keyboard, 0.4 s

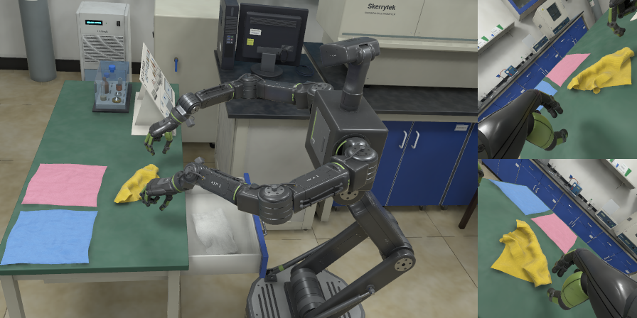R -213 1026 1584, -7 100 -3, -95 -8 -30, 29, tips 15 25 124, 24 69 125, 7 69 125, -10 40 66, -21 39 60. L -180 1034 1272, -18 98 6, 95 19 -26, 30, tips 15 -25 124, 24 -69 126, 7 -69 125, -10 -40 66, -21 -39 59. Base. Camera 1918, 5 55 84, 100 -9 0

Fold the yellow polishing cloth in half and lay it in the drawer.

R> d1 r2 w1 L> d1 r1 s1 q1
